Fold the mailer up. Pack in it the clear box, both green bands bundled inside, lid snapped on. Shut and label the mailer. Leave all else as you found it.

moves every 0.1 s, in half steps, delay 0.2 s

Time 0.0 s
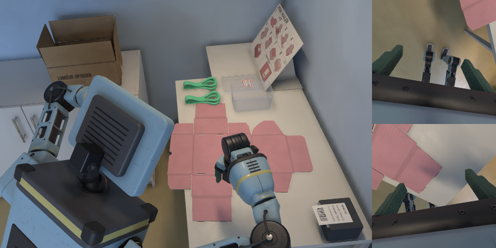C544 R529760437500600499576499435110e544715362 L440754477499600500576500435110e374711513

hold
R500496500 L500496500
R500486500e503510503 L500486500e509514505
R500472500e504512507 L500474500e513516506
R500462500e500500506 L500464500e512504503
R500454500501500498500e498490508 L498454499e513494499
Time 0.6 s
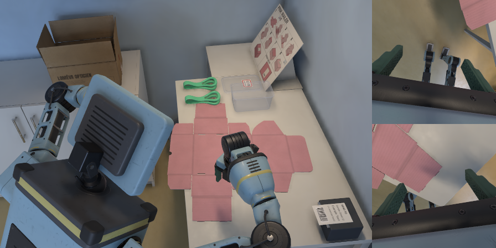C544 R529757437500600499576500435110e544716362 L440751477500600500576500435110e374712513

R500448500e498486508 L498450499e513488498
R500452500e498482508 L500452500e509480496
R502464501e497480503 L502462501e505478497
R500466500e497480503 L500466500e505480497
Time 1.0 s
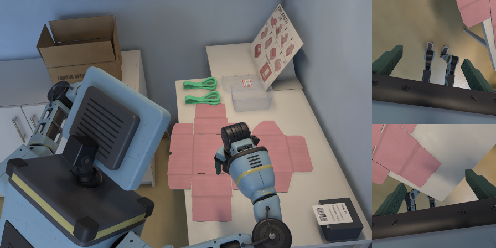C544 R529747437501600500576499435110e544714364 L440741477500600500576500435110e377712513

R500462500e497478503 L500464500e505478497
R500462500e495476503 L500464500501500498500e505476497
R500460500e495474503 L500462500e503474497
R500458500e495472503 L500458500e504470495
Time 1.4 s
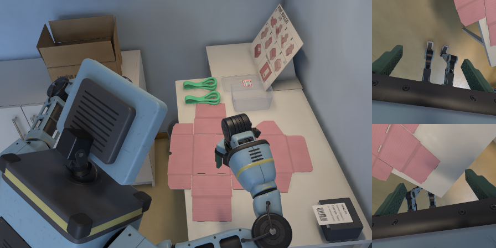C544 R529738437501600500576499436110e543708365 L440732477500600500576500435110e378705512

R500460500e495472503 L500458500e504470495
R500464500e495474503 L500462500e504472495
R500466500e496476501 L500468500e504476495
R500468500e496478501 L500470500e502476494
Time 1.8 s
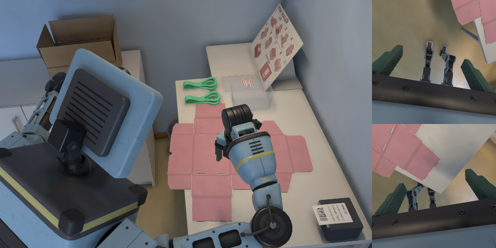C544 R529730437501600500576499435110e542704366 L440724477500600500576500435110e378701512

R500468500e494478500 L498470499e502476494
R500464500e493476502 L500464500e502472492
R500466500e491478502 L500466500e502474492
R500476500e491482502 L500474500499500502500e500478492
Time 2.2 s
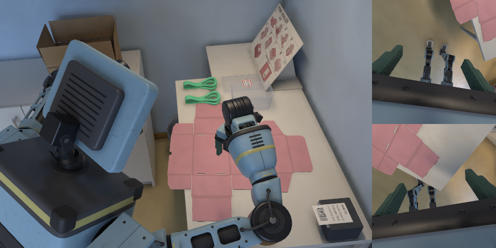C544 R529723437501600500576499435110e541698366 L440717477500600500576500435110e379695511

R501486502e489488501 L500484500e498482491
R502498501e493502502 L502496501e499494496
R500502500499500502500
L500504500
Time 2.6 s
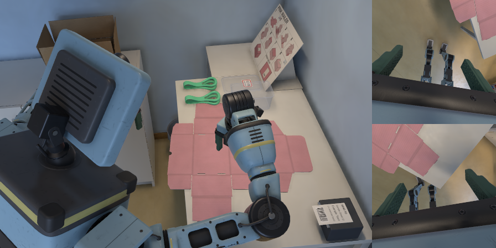C544 R529718437501600500576499436110e539694367 L440712476500600500576500435110e379690509

L500494500500500500500
R500496500
hold
hold
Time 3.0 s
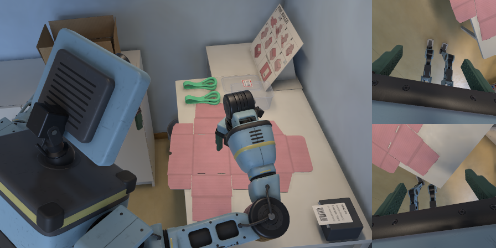C544 R529719437500600499576500436110e539695367 L440713477499600500576500435110e379691509

L501500496496500499500
L501504488492498500500
L503506482488496499500e496502501
L505506474484496499500e496500501
L507506469480496498500e496502501
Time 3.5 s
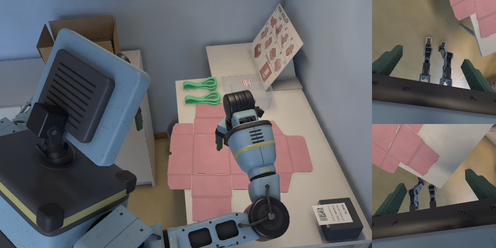C544 R529719437500600499576500436110e539695367 L440713474500600494577497436110e379691509

L507506462475494499500e496506501
L508504457471490500500e496506501
L510502451465488500500e491504502
L510498445460486501500e491508502
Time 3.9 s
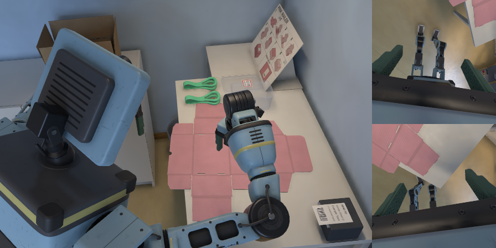C544 R529719437500600499576500436110e539695367 L442714468501598480579487441110e378692509

L513490441458484502500e491510502
L515484440453480505500e491512502
L518476438448476508500e491512502
L521468441445474509500e491512502
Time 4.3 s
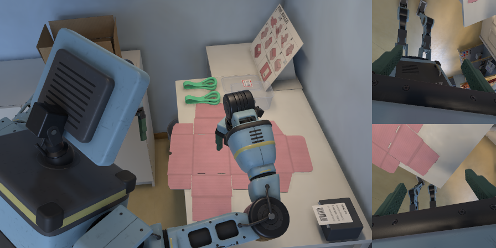C544 R529718437500600499576500436110e539695367 L444713456503588452586473456110e377693509

L526458447442470513500e489512501
L532450455439466516500e485514502
L539442465436462521500e485514502
L547438480433460524500e487516501
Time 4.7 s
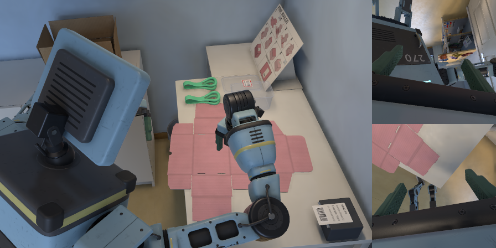C544 R529718437500600499576500436110e539695367 L449706443511561422594469489110e375696509

L555434497430458528500e487516501
L564436516428456533500e485514502
L571444535426454539500e487516501
L578452556426452541500e484516499
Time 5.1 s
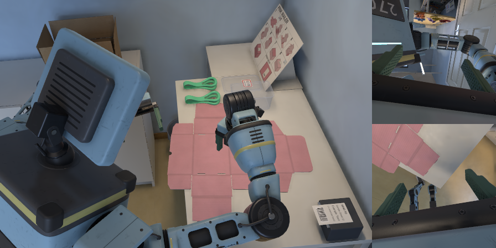C544 R529719437500600499576500436110e539695367 L460692440530521407596494529110e372699510

L580468577425450545500e484516499
L580488598424448549500e481516501
L578512612423448553500e484520499
L573534623422450555500e484514499
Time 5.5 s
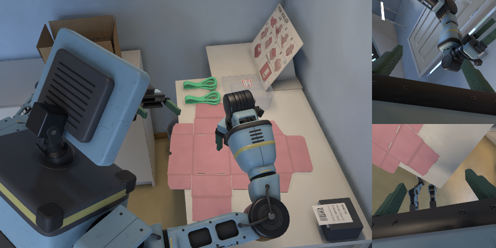C544 R529719437500600499576500436110e539695367 L477684454561487422574546550110e369702510

L563560630419450556500e488512499
L550582631421450558500
L536598627420450560500
L522610619420450560500
